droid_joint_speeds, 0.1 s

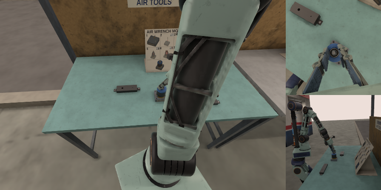R joints 28 12 -22 130 47 41 71, 377 -211 115, 40 18 -90, 40 -92 0, 27. Torso joints 344. Camera -11 102 624, 57 -27 -78, -43 -90 0

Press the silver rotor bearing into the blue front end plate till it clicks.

[-0.01, -0.02, -0.01, -0.01, -0.03, 0.02, 0.04, 0.85, 0.000]
